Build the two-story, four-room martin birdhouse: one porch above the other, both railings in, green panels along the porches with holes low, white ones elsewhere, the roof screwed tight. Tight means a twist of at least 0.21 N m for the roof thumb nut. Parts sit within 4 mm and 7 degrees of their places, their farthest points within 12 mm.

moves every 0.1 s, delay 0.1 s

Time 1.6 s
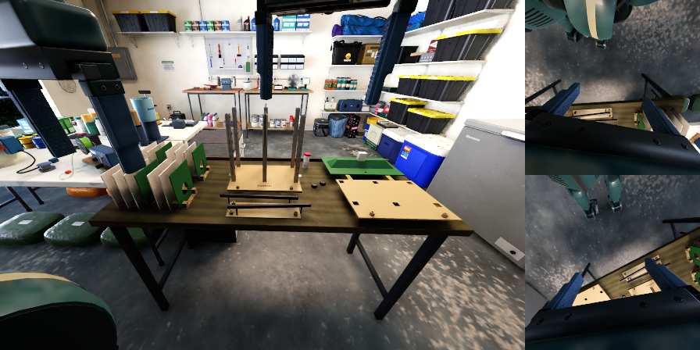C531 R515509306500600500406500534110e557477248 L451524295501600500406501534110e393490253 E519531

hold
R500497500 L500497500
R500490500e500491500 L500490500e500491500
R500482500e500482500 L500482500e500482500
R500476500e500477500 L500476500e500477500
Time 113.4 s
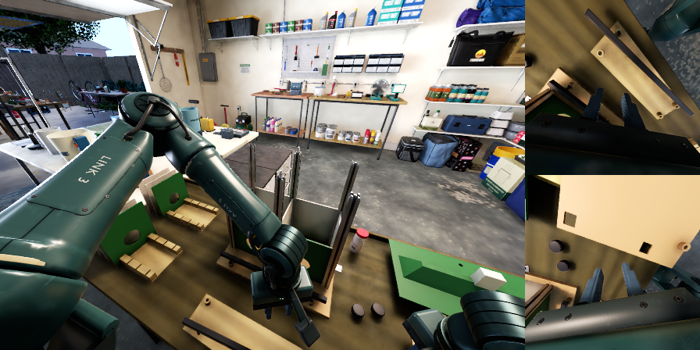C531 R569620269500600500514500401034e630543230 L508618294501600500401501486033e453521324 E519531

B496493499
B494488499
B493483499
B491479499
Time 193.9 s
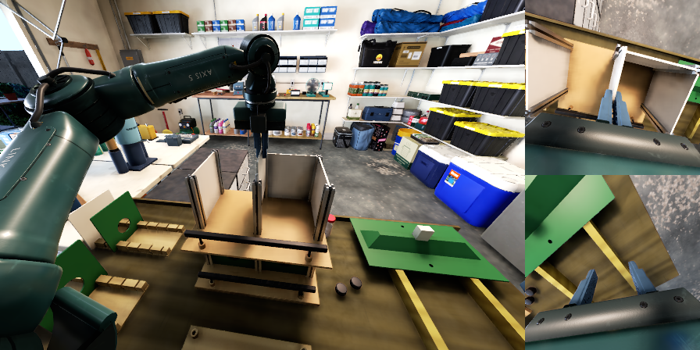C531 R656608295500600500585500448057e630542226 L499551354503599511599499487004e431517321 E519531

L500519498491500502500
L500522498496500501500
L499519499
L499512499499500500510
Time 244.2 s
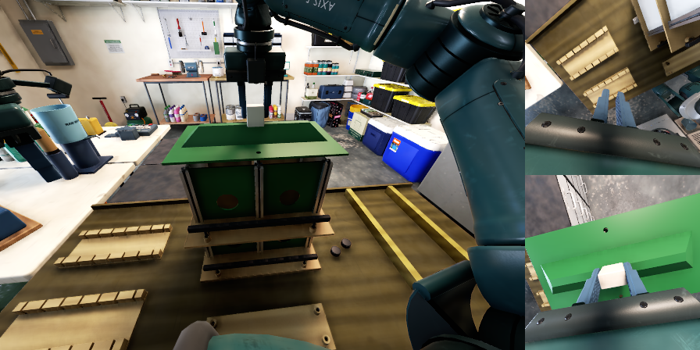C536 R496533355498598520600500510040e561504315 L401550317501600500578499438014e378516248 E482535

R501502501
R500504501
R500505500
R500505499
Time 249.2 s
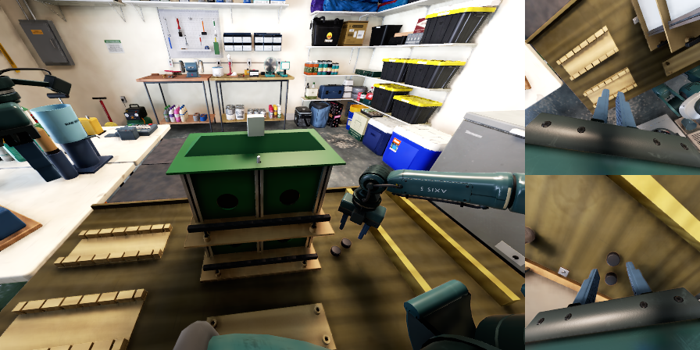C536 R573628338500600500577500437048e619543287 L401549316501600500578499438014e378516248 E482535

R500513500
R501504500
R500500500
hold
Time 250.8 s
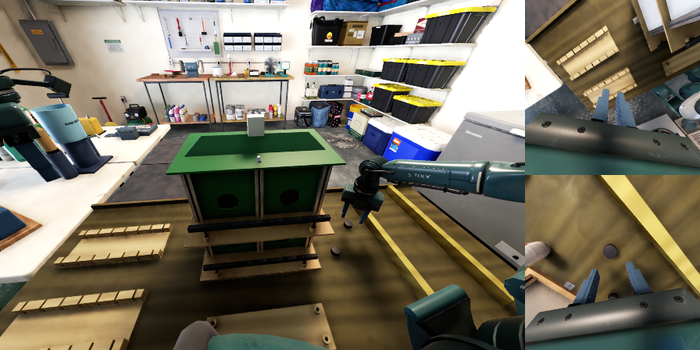C536 R582627356500600499590500456048e614542295 L401550316501600500578499438014e378516248 E482535

R503516506
R501511501
hold
R500500500500500500500
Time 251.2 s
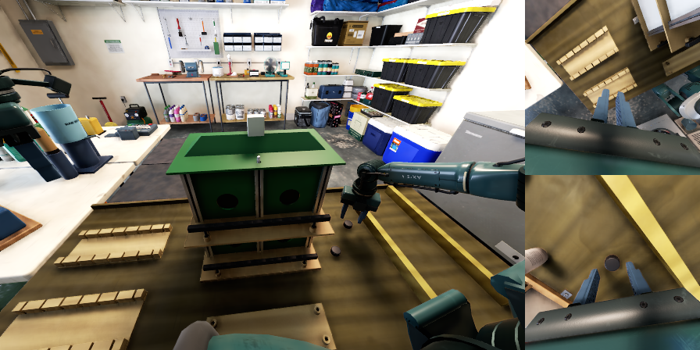C536 R583631358500600500591500459048e612543297 L401549317501600500578499438014e378516248 E482535

R500500500
hold
R500501500
R500507500
R500514500
R500518500
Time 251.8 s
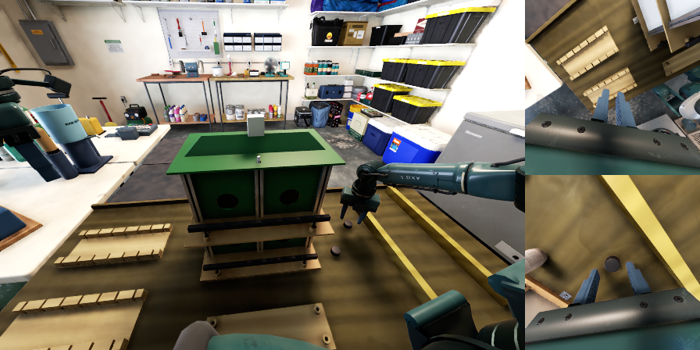C536 R583634358500600500591500459048e611544298 L401549317501600500578499438014e378516248 E482535

R500517501
R500516500
R500513500
R500508500
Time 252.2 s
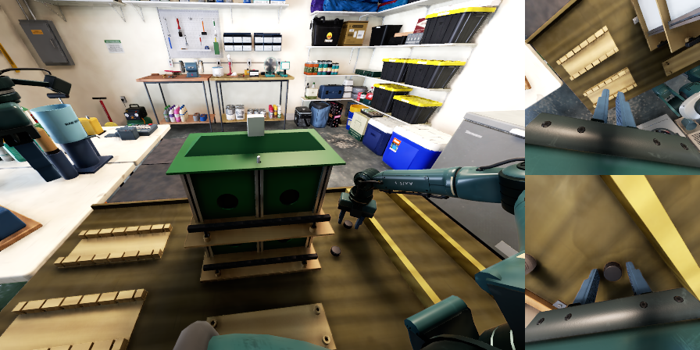C536 R583641358500600500591500459048e610546300 L401549317501600500578499438014e378516248 E482535

hold
R500500500
R500499500500500500460
R500499500500500500460
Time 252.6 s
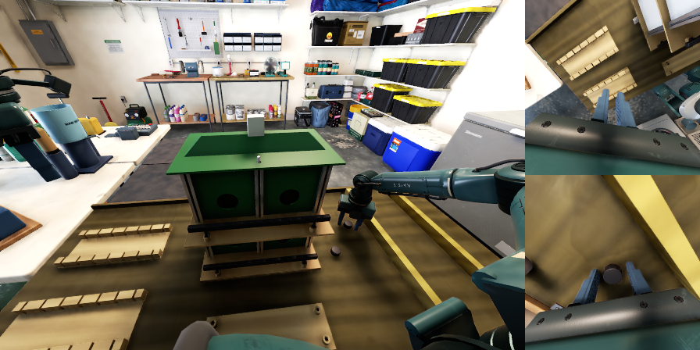C536 R583641358500600500591500459044e609547301 L401549317501600500578499438014e378516248 E482535

R500500500500500500460
R500500500500500500465
hold
hold
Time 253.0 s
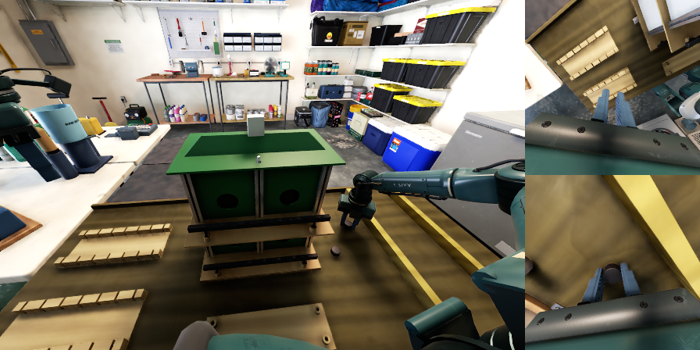C536 R583641358500600500591500459029e609547301 L401549317501600500578499438014e378516248 E482535

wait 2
R500487500
R499472500500499500500
R493457501500498500500
R487450502500496500500
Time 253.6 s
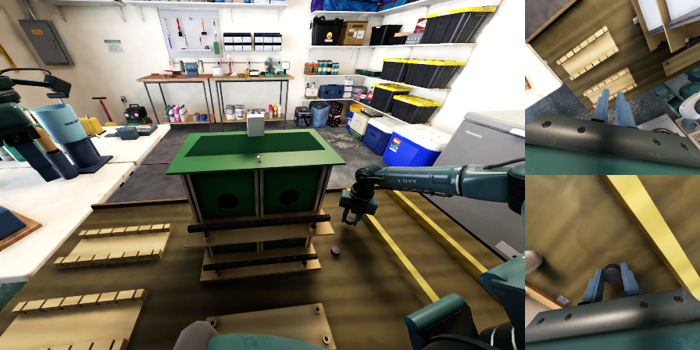C536 R582631358500600500592500460029e612544298 L401549317501600500578499438014e378516248 E482535

R484446503500494500500
R483446503500494499500
R482446503499494500500
R482446503499494500500e496484503
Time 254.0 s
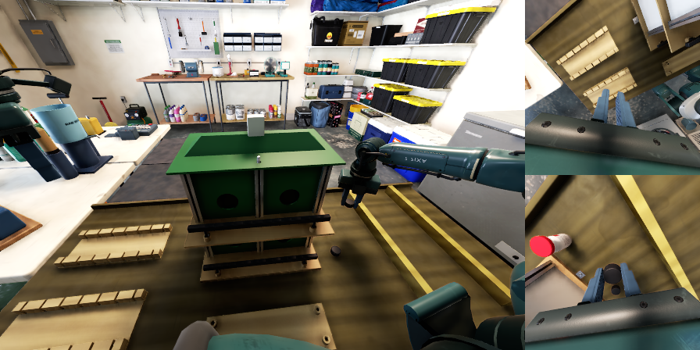C536 R575608360500600500595500468029e613539297 L401549317501600500578499438014e378516248 E482535

R482446503500494500500e494483505
R482446502500494500500e492484507
R482447502499494500500e490483508
R482447503500494500500e488481509
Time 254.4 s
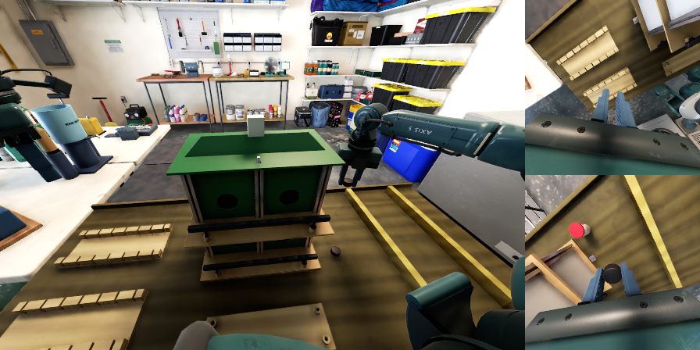C536 R567586361500600500597500476029e610532299 L401550317501600500578499438014e378516248 E482535

R481447504500494500500
R480447503500494500500
R479448503500493500500
R477449504500492500500
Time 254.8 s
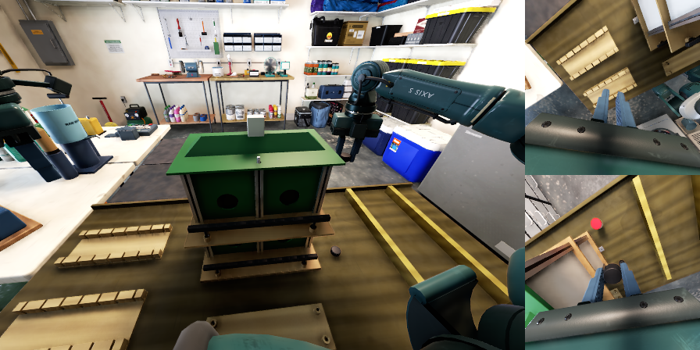C536 R559563362500600500599500486029e603524304 L401550316501600500578499438014e378516248 E482535

R475449504500492500500
R473451504500491500500e470473511
R468458505500489500500e466473511
R461468506500487500500e462473510
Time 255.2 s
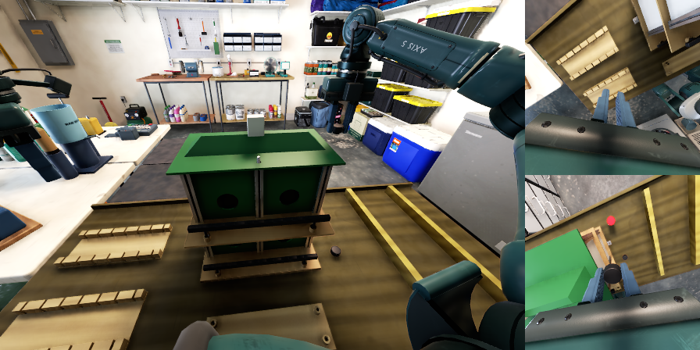C536 R548543364500600500600500499029e591513309 L401550317501600500578499438014e378516248 E482535

R453482508500484500500e459479512
R447494509500482500500e456488514
R444501509500481500500
R444503509500481500500
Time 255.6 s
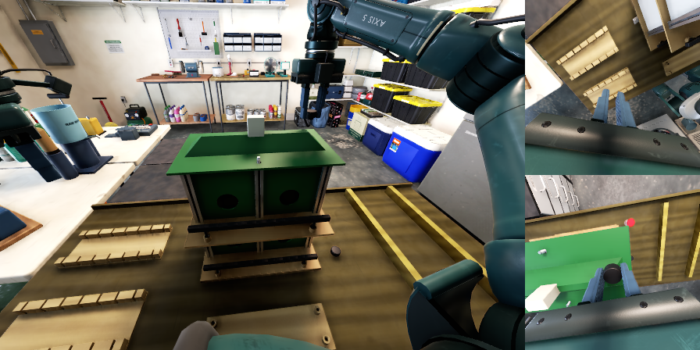C536 R527538368500600499597500524029e572507314 L401550317501600500578499438014e378516248 E482535

R444504509500481500500
R445507509501482500500
R448509508501483501500
R454512508501484501500
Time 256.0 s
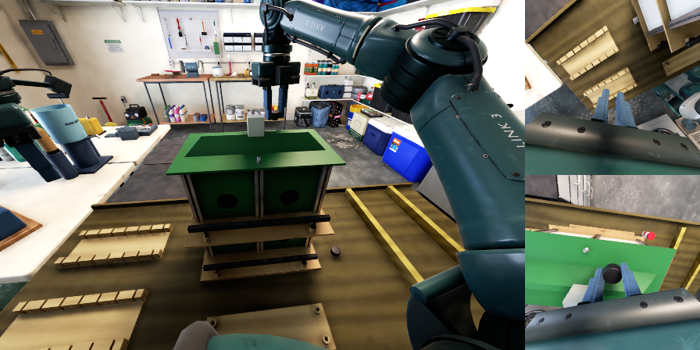C536 R504541372500600500587500549029e550509318 L401550316501600500578499438014e378516248 E482535

R468513506500489500500
R483513503500491500500
R494508501500476500500
R499503500500457501500
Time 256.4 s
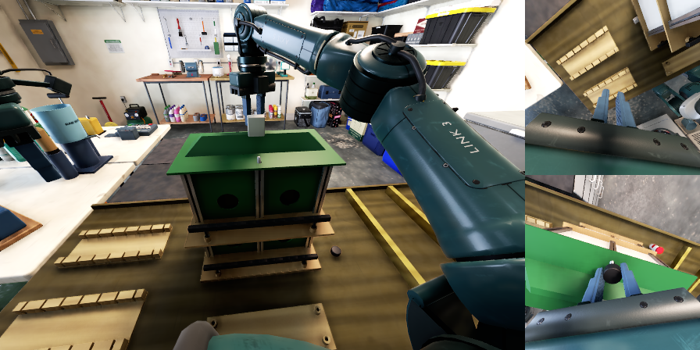C536 R494546374500600500574500568029e541512319 L401550317501600500578499438014e378516248 E482535

R500500500500448500500
R501500500500446500500
R500500500500446500500
R501500500500446500500
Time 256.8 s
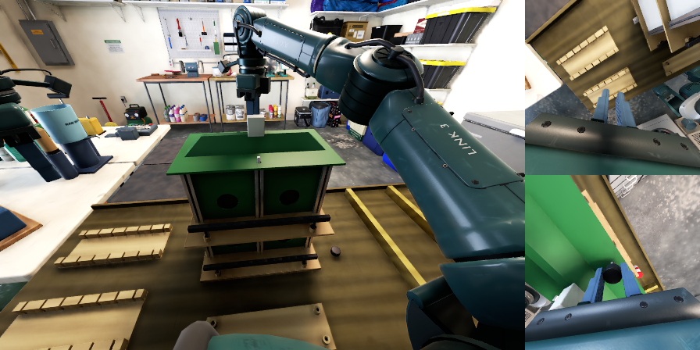C536 R494546374500600500506500600029e541513319 L401550317501600500578499438014e378516248 E482535

R500500500500445500500
R500500500500445500500
R500500500500445500500
R500500500500445500500
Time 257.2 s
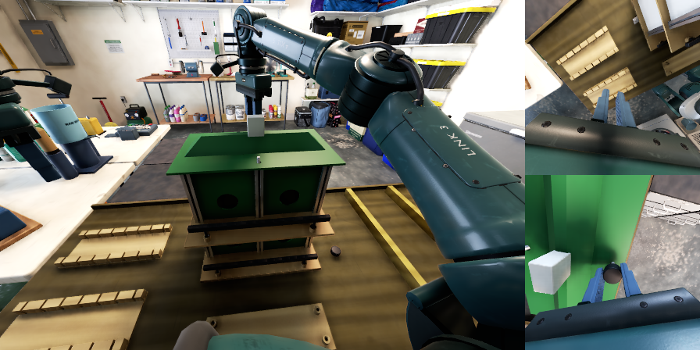C536 R494546373500600500433500575029e541514320 L401550317501600500578499438014e378516248 E482535

R500500500500445500500
R500500500500446500500
R500500500500446499500
R500500500500449499500
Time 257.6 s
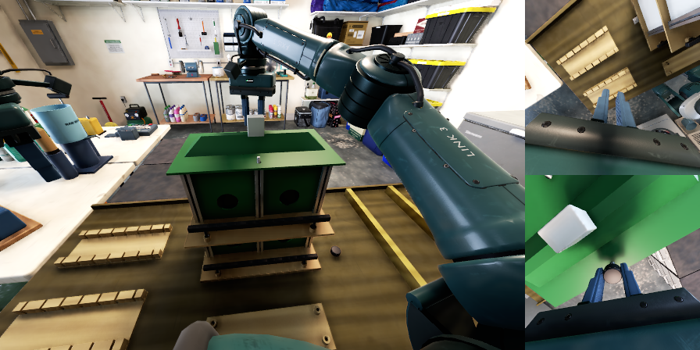C536 R495546374500600501400500506029e541515320 L401550317501600500578499438014e378516248 E482535

R500500500500467500500
R500500500500487500500
hold
hold
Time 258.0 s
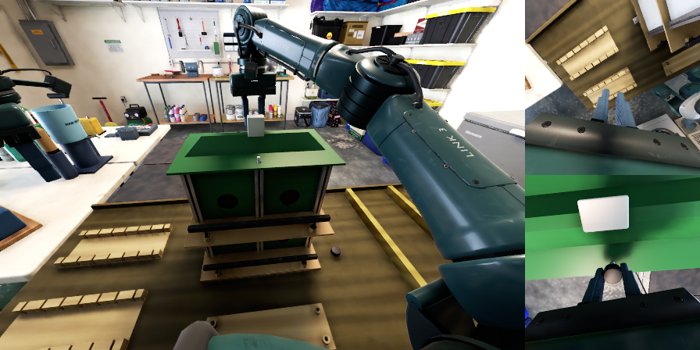C536 R494546374500600501403501476029e541515320 L401550316501600500578499438014e378516248 E482535

R501502500
R501505500499500500500
R501506500
R500506500e503499499
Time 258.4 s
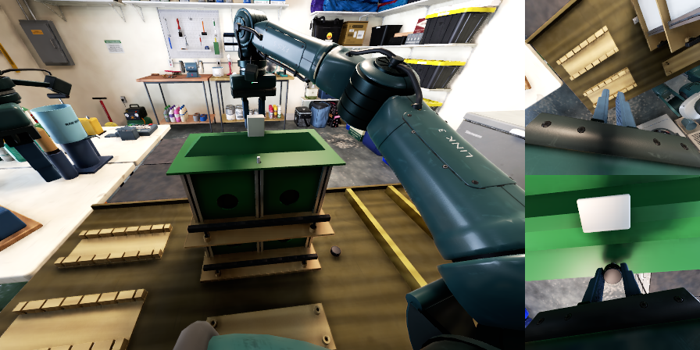C536 R495547374500600500403500476029e542516321 L401550316501600500578499438014e378516248 E482535

R500506500
R500505500
R501506500
R501506500
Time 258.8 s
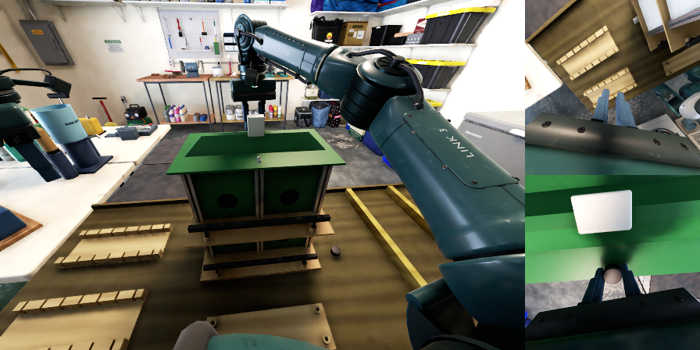C536 R495550373500600500403500476029e543516321 L401550316501600500578499438014e378516248 E482535

R501504500
hold
hold
R501502500500522500500
R502502500500544500500
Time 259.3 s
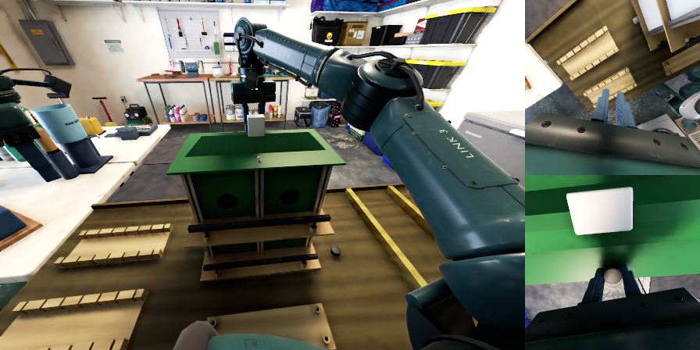C536 R494550373500600500402500478029e544516321 L401550317501600500578499438014e378516248 E482535

R502502500500555500500
R502502500500556500500
R502502500500556499500
R502502500500556499500
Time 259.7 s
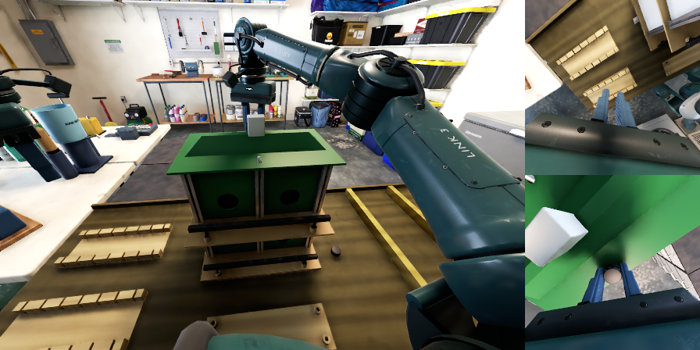C536 R494550373500600500415500552029e544516321 L401550317501600500578499438014e378516248 E482535

R502502500500556500500
R502501500500556499500
R502501500500556499500
R502501500500556500500
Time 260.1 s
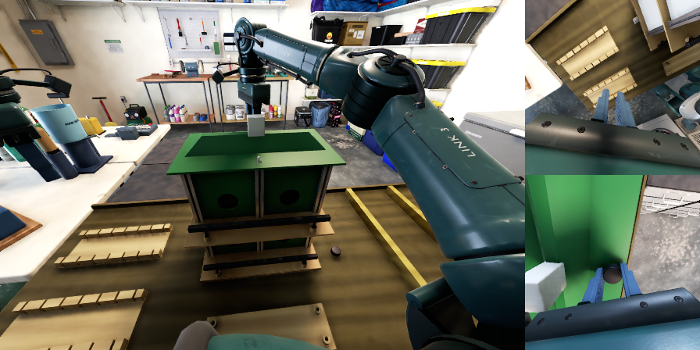C536 R494550374500600500478500597029e543515320 L401550317501600500578499438014e378516248 E482535

R503501500500556500500
R503501499500556499500
R502501499499556499500e500496497
R502501499499556500500
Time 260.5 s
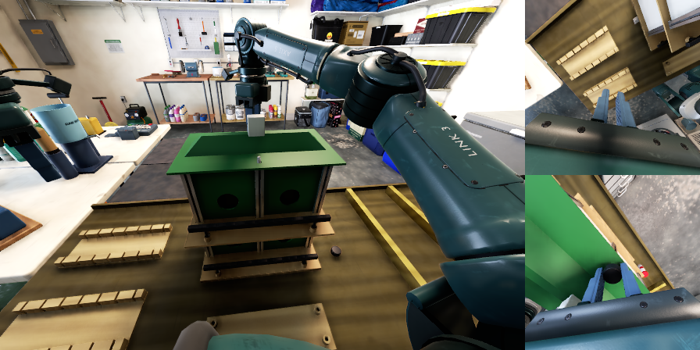C536 R494550374500600500554500584029e544514320 L401550316501600500578499438014e378516248 E482535

R502501499500556499500
R502501499499556499500
R502501499499556500500
R502501499500556500500
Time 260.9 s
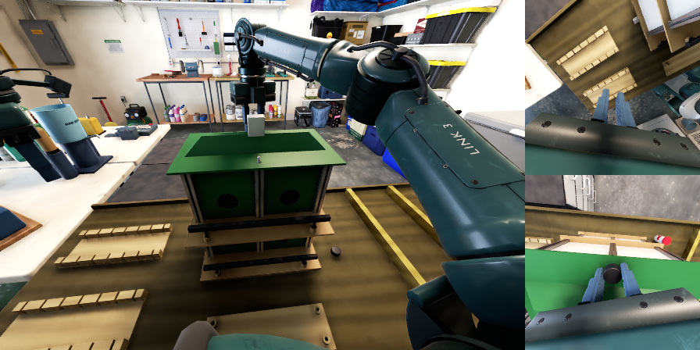C536 R494550374500600500598500521029e543513319 L401550316501600500578499438014e378516248 E482535

R502501499500556500500
R502501499499556500500
R502501499499556500500
R501501499500556500500
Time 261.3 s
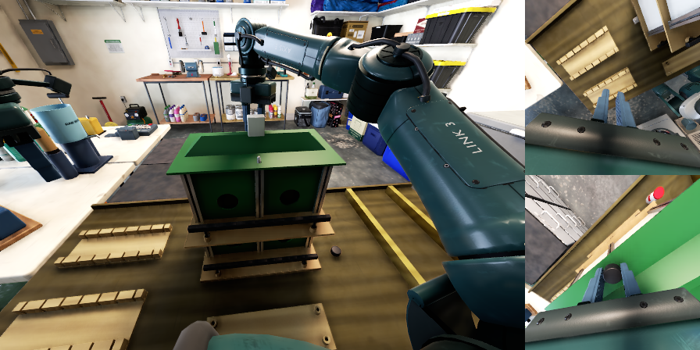C536 R495550374500600500583500444029e544512319 L401550316501600500578499438014e378516248 E482535

R501501499500556499500e499494497
R501501499499556500500
R501501499500556500500
R501501499500556499500
